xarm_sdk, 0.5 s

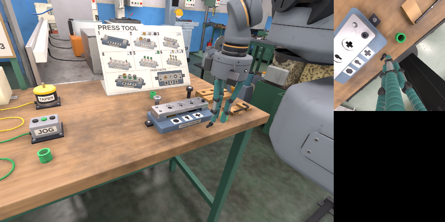R 382 2 45, 0 0 -100, 1 -100 0, 20. Camera 49 396 335, 74 -45 -50, -48 -87 7
arm.set_servo_cartesian([382.0, 1.7, 45.0, 180.0, 0.1, 0.3])
arm.set_gripper_position(134)

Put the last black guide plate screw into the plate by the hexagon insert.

arm.set_servo_cartesian([387.8, 3.0, 48.3, 180.1, 0.2, -56.4])
